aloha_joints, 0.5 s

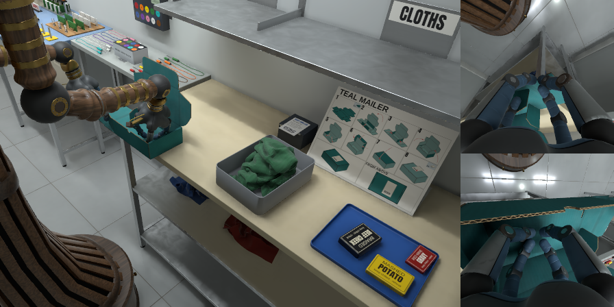R joints -27 -6 15 84 23 -72 -40, 482 -70 886, 4 37 -93, 69 66 30, 19, tips 0 -19 178, 20 0 179, 0 20 179, -20 0 179. L joints -5 -21 6 99 17 -69 -90, 403 197 893, 17 -24 -96, -8 96 -26, 65, tips 0 15 179, 15 0 179, 1 -70 179, -15 0 179. Torso joints 744. Base. Camera -185 -1101 1733, 59 53 -61, 69 -72 4
[-0.079, -0.367, 0.099, 1.726, 0.300, -1.198, -1.567, 0.33, 0.000, 0.015, 0.179, 0.015, 0.000, 0.179, 0.001, -0.070, 0.179, -0.015, 0.000, 0.179, -0.465, -0.097, 0.260, 1.460, 0.406, -1.262, -0.702, 0.10, 0.000, -0.019, 0.178, 0.020, 0.000, 0.179, 0.000, 0.020, 0.179, -0.020, 0.000, 0.179, 0.744, 0.000, 0.000, 0.000]

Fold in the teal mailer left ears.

[-0.134, -0.168, 0.070, 1.586, 0.240, -1.382, -1.547, 0.32, 0.000, 0.015, 0.179, 0.015, 0.000, 0.178, -0.005, -0.069, 0.179, -0.016, 0.000, 0.179, -0.464, -0.097, 0.261, 1.444, 0.411, -1.247, -0.712, 0.16, 0.000, -0.031, 0.184, 0.019, 0.000, 0.179, 0.000, 0.020, 0.179, -0.020, 0.000, 0.179, 0.744, 0.000, 0.000, 0.000]
